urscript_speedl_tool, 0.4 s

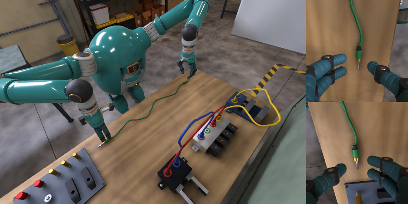R -247 503 287, -5 100 -4, 62 0 -78, 32, tips 0 -25 145, 12 24 147, -12 24 147. L 164 502 660, 4 100 2, -64 1 77, 32, tips 0 25 146, 12 -24 146, -12 -24 147. Base. Camera 586, -5 75 66, 100 6 0

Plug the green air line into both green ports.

speedl(in_tool([-0.003, -0.005, 0.017, 0.01, -0.02, -0.01]), a=5) # right
rq_move(190) # right
set_thumb([0.000, 0.000, 0.000]) # right
set_index([0.000, 0.000, 0.000]) # right
set_middle([0.000, 0.000, 0.000]) # right
speedl(in_tool([-0.006, 0.009, 0.016, 0.00, -0.03, 0.01]), a=5) # left
rq_move(190) # left
set_thumb([0.000, 0.000, 0.000]) # left
set_index([0.000, 0.000, 0.000]) # left
set_middle([0.000, 0.000, 0.000]) # left
set_base([0.000, 0.000, 0.000])
